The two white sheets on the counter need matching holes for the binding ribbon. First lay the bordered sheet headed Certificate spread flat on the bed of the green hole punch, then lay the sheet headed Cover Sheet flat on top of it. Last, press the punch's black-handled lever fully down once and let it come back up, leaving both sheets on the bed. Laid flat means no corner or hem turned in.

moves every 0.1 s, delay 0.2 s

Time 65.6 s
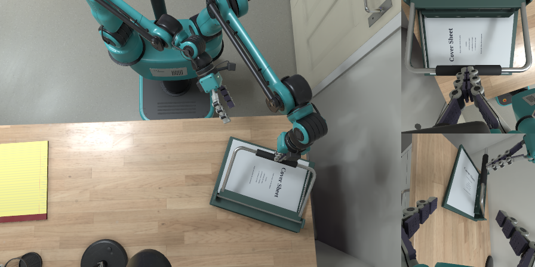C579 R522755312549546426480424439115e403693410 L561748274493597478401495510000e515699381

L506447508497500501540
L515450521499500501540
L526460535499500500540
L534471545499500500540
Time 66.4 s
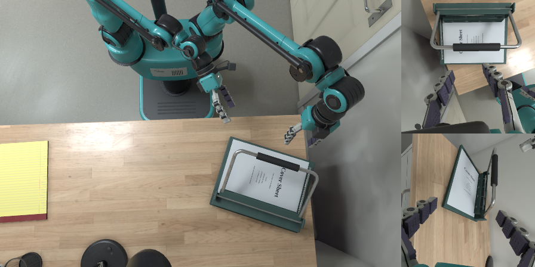C579 R522755312550546427480424439115e403693410 L574725289491596473401494510081e519699384

hold
hold
hold
hold
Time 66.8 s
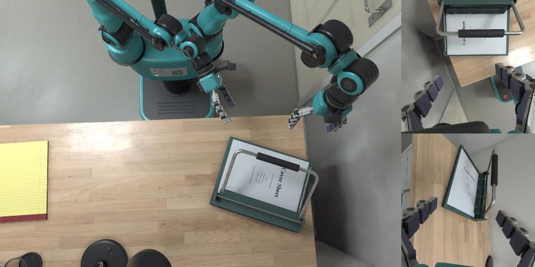C579 R522755312549546427480424439115e403693410 L578724294491596473401493511116e520698386

hold
hold
hold
hold
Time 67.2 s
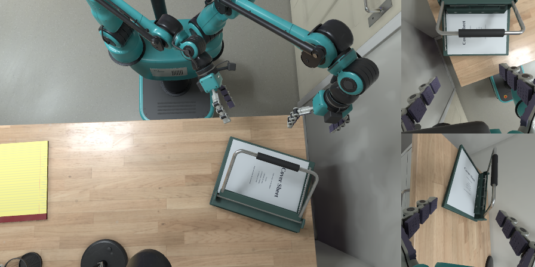C579 R522755312549546427480424439115e403693410 L578724294491596474401493510116e520698386

hold
hold
hold
hold
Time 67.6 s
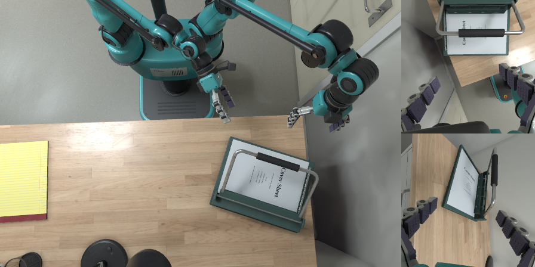C579 R522755312549546427480424439115e403693410 L578724294491596474401493510116e520698386

done
